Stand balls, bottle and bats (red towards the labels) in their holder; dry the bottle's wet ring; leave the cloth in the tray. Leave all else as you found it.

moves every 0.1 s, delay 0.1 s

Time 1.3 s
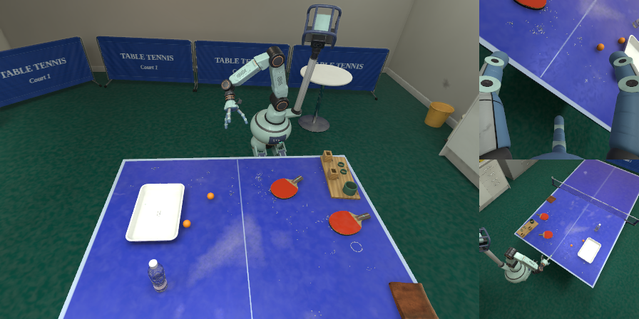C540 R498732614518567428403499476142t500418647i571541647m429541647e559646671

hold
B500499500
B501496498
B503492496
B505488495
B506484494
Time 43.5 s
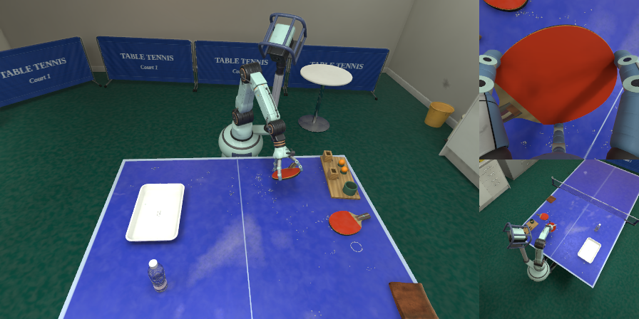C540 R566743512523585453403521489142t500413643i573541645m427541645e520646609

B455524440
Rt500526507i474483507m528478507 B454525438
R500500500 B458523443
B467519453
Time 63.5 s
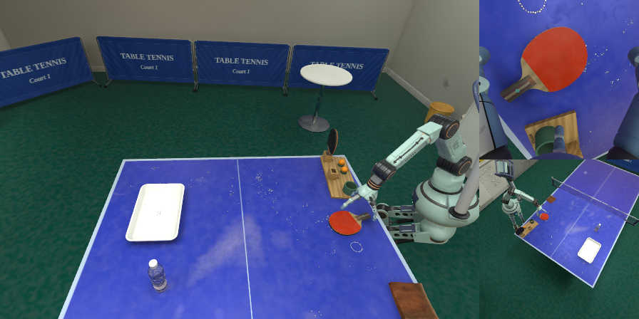C540 R655763470472595489427486567142t500402637i585549636m415549637e742666513

R494512498502500494500
R490520497503500491500
R488525496504500489500
R487528496505500488500
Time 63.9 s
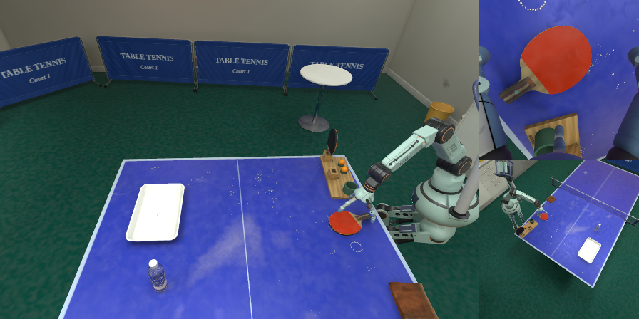C540 R653768470480598492426491567142t500402637i585549636m415549637e736672510

R487527496505500488500
R491523497503500491500
R495518498502500495500
R497515499501500497500
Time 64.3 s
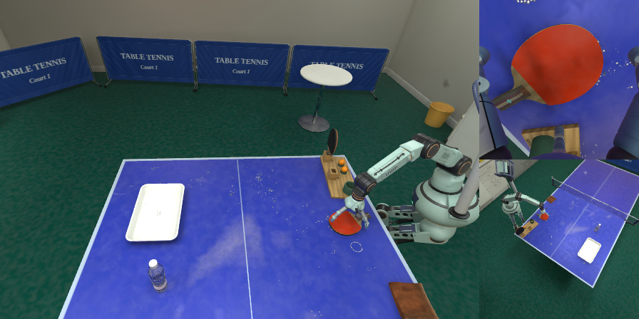C540 R648779468497600498425499566142t500402637i585549636m415549637e725690504

R498515499
R499515500
R500514500500500500500
R500513500
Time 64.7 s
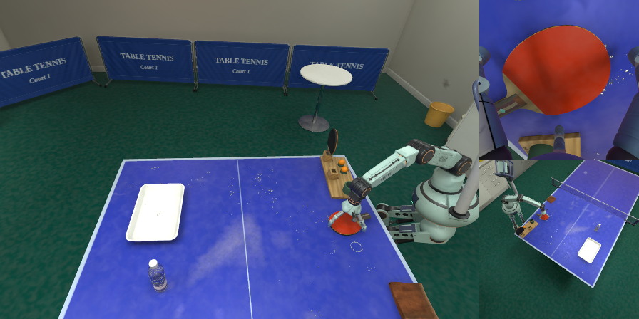C540 R648786468500600499425500566142t500402637i585549636m415549637e722696502

R500511500
R500507500
hold
hold
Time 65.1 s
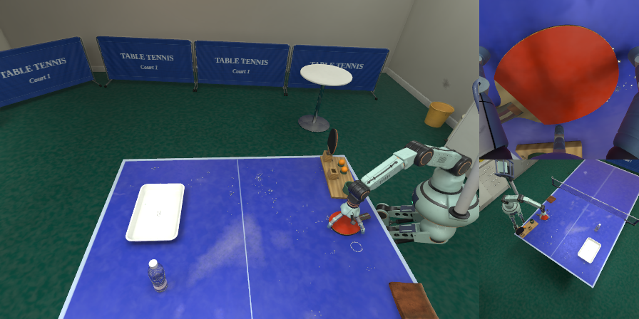C540 R648790468500600500425501566142t500402637i585549636m415549637e722698502

Rt500507505i496498504m506496505
Rt500513509i491495508m511493509
Rt500513508m511493508
Rt500512506i489494508m511493507
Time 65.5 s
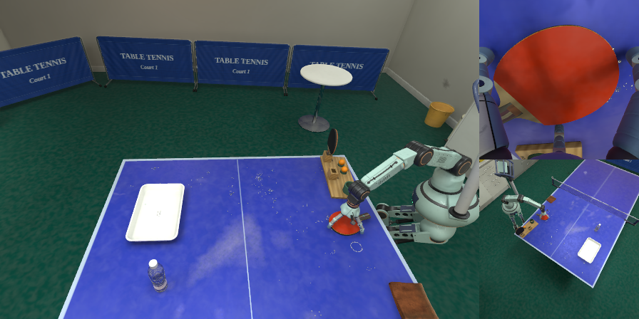C540 R648790468500600499425500566142t500408641i582547639m419547640e722698502

Rt500503501i488493505m508495503
Rt500500499i494497503m506496503
Rt500509502i483490506m517490506
Rt500520506i472485508m529484508
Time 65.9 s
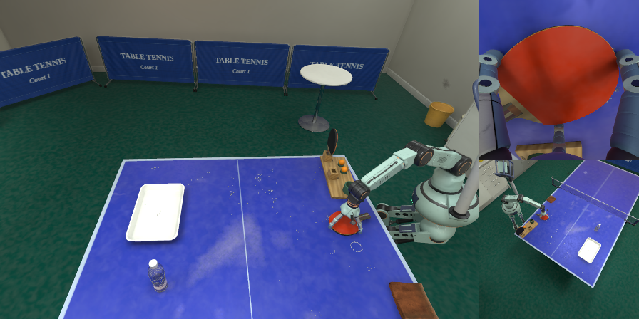C540 R648790468500600499425500566142t500413644i575543644m425543644e722698502

Rt500524507i467482508m534481508
hold
hold
R500492500i469483508m532481508
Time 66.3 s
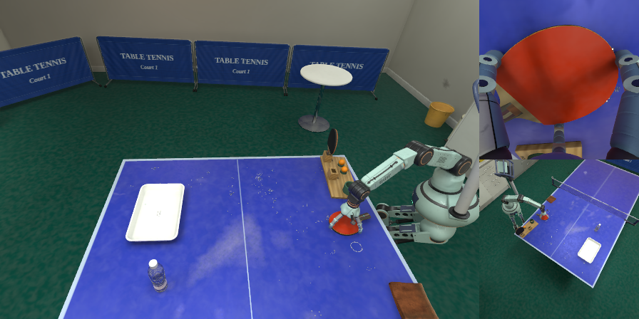C540 R648790468500600499425500566142t500414644i574542644m427542645e722698502

R500482501
R501472503499500501500
R502468506498500503500
R503466513495501507500
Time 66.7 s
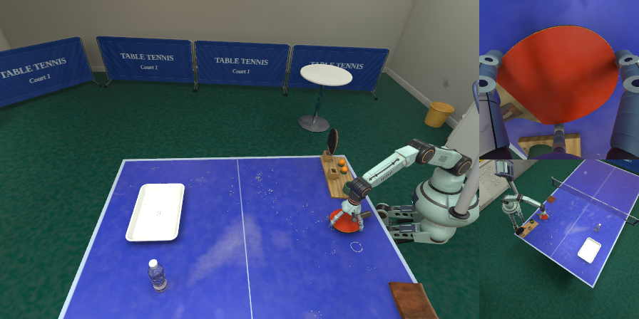C540 R648784468499600499425500566142t500415644i574542644m427542645e723694503

R505469519493502511500
R507472523492502513500
R507474523491502515500t500523506i470482508m531480508
R507476521492503516500
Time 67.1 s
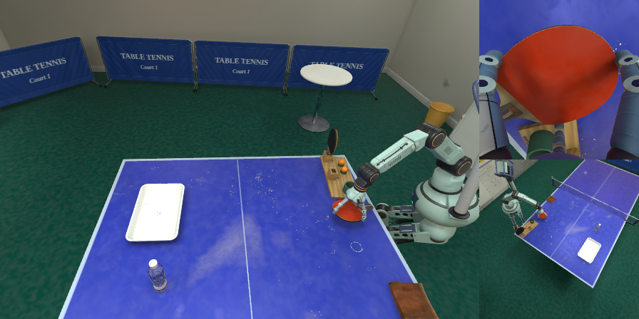C540 R649770475484598489427495568142t500415644i574542644m427542645e733675513

R507475520492504517500
R507476519493504516500
R506477519494504516500
R505478518495504517500
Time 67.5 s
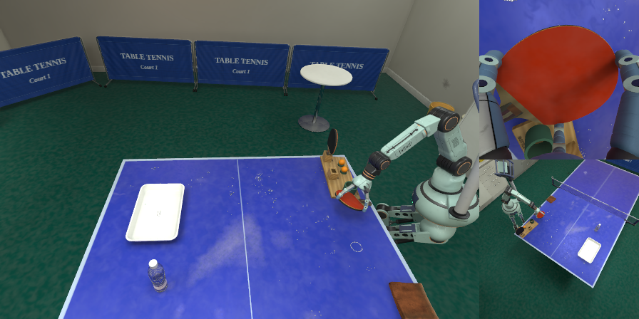C540 R651760484460589479433486573142t500414644i574542644m427542645e746660523

R505477518495504517500
R506477518495504517500i471483508m531479508
R506479519496505517500
R506479519497505518500
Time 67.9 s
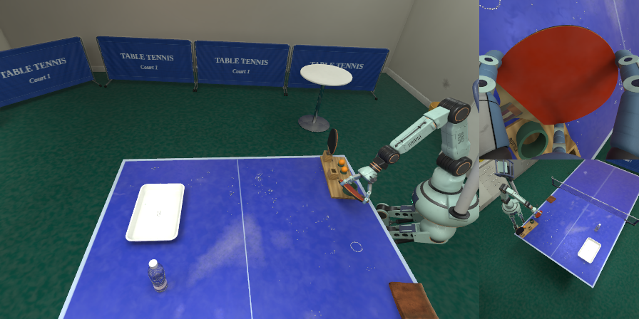C540 R653750492437574475442477578142t500414644i574542644m427542645e758652529

R505479518497505517500
R505479519498506517500
R505480520498506518500
R506481520499506518500
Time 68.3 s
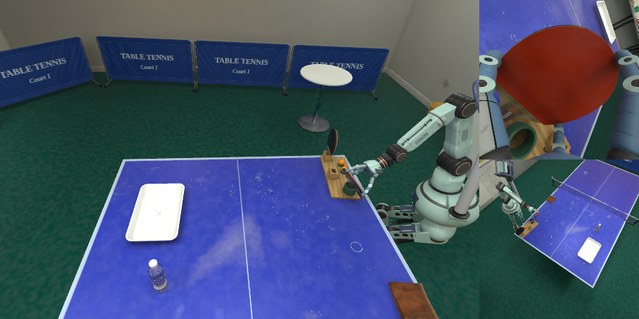C540 R655740500418553478456467584142t500414644i574542645m426541645e767648533

R506481521500507517500
R506483522500507517500
R506485524501508517500t499524506i473483507
R506488526502509516500
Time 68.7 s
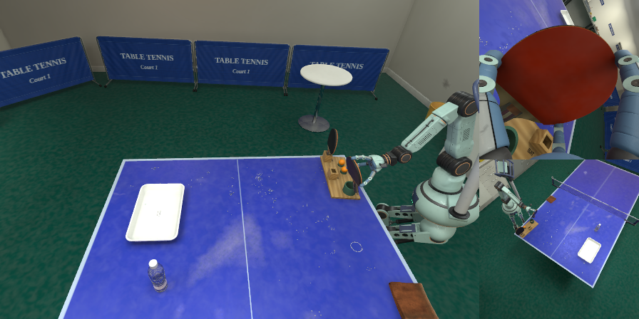C540 R657731509406530486474459587142t500414644i574542645m426541645e770647534

R506492527503509516500
R506498526503508514500
R506502524503508512500t499525507m530479508
R505504517503506508500
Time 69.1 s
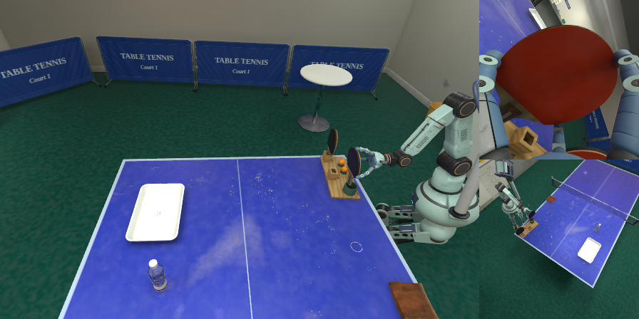C540 R660727521400508499495452588142t500414644i574542645m426541645e765649534

R503503510502504505500
R502502506501503503500
Rt499526507i474484507
hold
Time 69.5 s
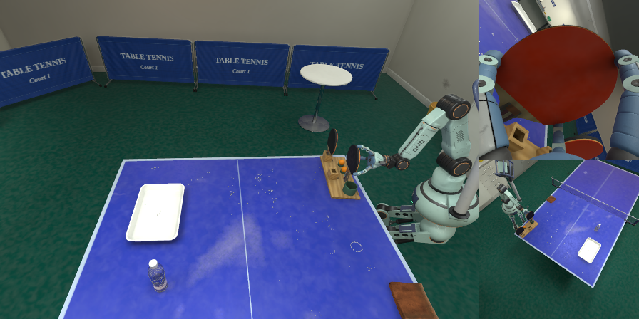C540 R661728527400499505505450586142t500414644i574541645m426541645e760651534

R500499500500500501500
hold
hold
R498500507t499526507i475484507
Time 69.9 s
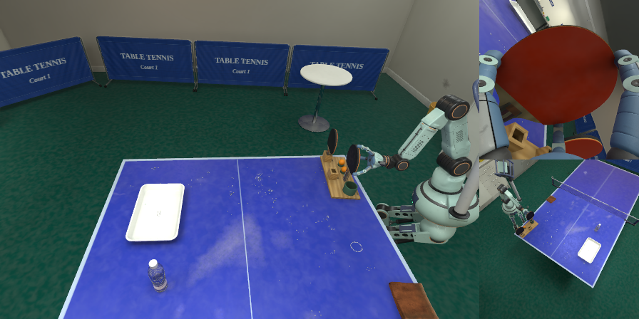C540 R661728527400498506506450586142t500414644i574541645m426541644e759652534

R496500516
R495501526t499527507i476484507
R493501533t499527507
R492500537t499527507
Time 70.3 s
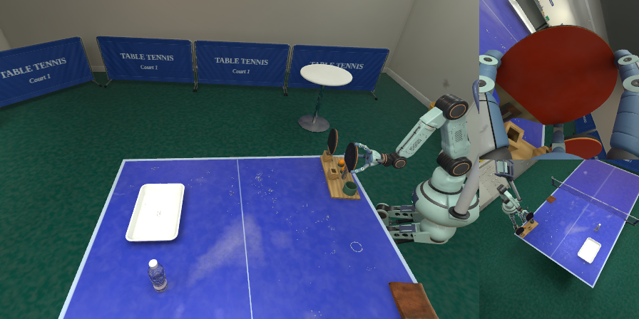C540 R660729533400498506506450586142t500414644i574541645m426541645e759652536

R492500538t499527507
R493502535501501501500t499527507
R494503530t499527507
R496507518t499527507i477484507
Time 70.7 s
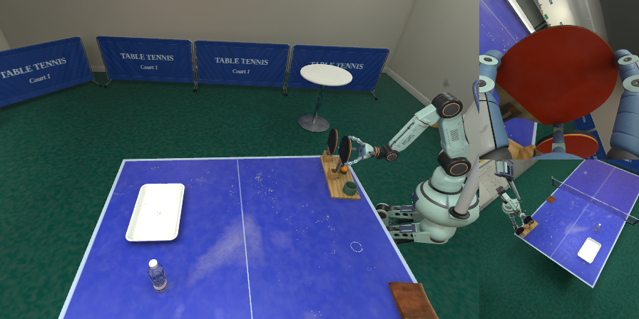C540 R656729549400497506507449586142t500414644i574541645m426541645e757654542

R499512508t498527507
R500513502t498527507
R500511500t498528507
R500509500t498528507
